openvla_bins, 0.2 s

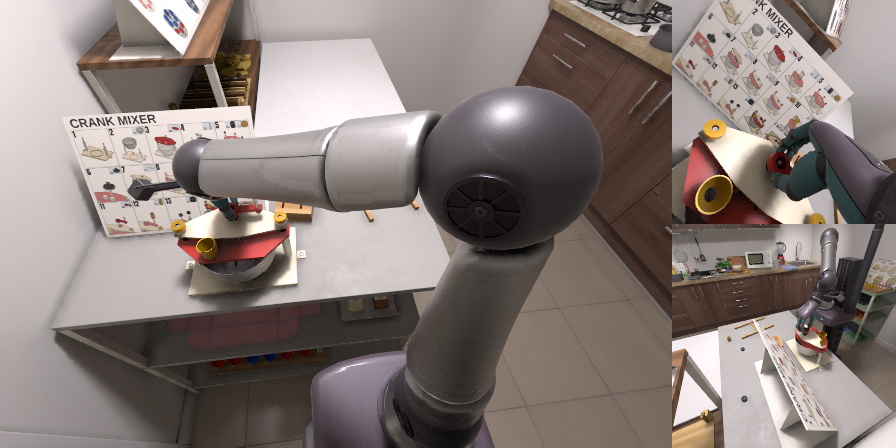R -224 -33 620, 0 60 80, -29 -76 58, 22, tips 15 27 124, 24 66 125, 6 64 125, -10 43 56, -22 42 51. Base. Camera 633, 0 -62 -78

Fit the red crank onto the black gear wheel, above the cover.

127 128 129 128 128 128 20 128 128 128 128 128 128 128 128 128 128 128 128 128 128 128 128 128 128
